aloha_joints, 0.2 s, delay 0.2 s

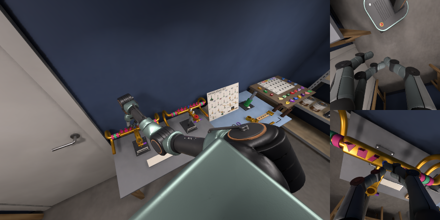R joints 40 -9 58 -7 -98 79, 612 -154 1039, 0 0 -100, 28 -96 0, 1, tips 0 -6 144, 12 5 144, -12 20 146. L joints -42 14 129 12 -87 -27, 193 269 943, -2 -2 -100, -81 58 0, 8, tips 0 6 144, 12 -33 146, -12 -5 145. Torso joints 932. Base. Head -38 47. Camera 116 -48 1693, 54 -42 -73, -61 -79 0
[-0.729, 0.243, 2.243, 0.203, -1.513, -0.472, 0.06, 0.000, 0.006, 0.144, 0.012, -0.033, 0.146, -0.012, -0.005, 0.145, 0.693, -0.164, 1.020, -0.129, -1.715, 1.371, 0.01, 0.000, -0.006, 0.144, 0.012, 0.005, 0.144, -0.012, 0.020, 0.146, 0.932, 0.000, 0.000, 0.000, -0.658, 0.822]

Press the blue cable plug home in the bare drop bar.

[-0.717, 0.239, 2.238, 0.202, -1.523, -0.476, 0.06, 0.000, 0.005, 0.144, 0.012, -0.033, 0.146, -0.012, -0.004, 0.145, 0.707, -0.156, 0.934, -0.120, -1.647, 1.378, 0.00, 0.000, -0.005, 0.143, 0.012, 0.004, 0.145, -0.012, 0.020, 0.146, 0.931, 0.000, 0.000, 0.000, -0.657, 0.822]
